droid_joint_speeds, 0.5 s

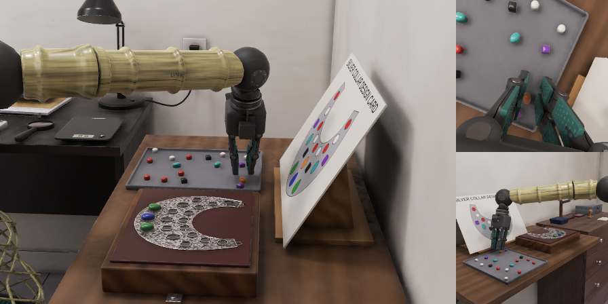R joints 105 28 73 76 -60 -77 -65, 871 -56 887, -9 27 -96, 95 31 0, 21. Torso joints 484. Base. Camera 1123 -1292 1380, -21 91 -35, 97 23 1

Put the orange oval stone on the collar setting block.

[-0.02, -0.04, 0.03, -0.06, 0.00, -0.15, -0.47, 0.81, -0.001, 0.000, 0.000, 0.000]
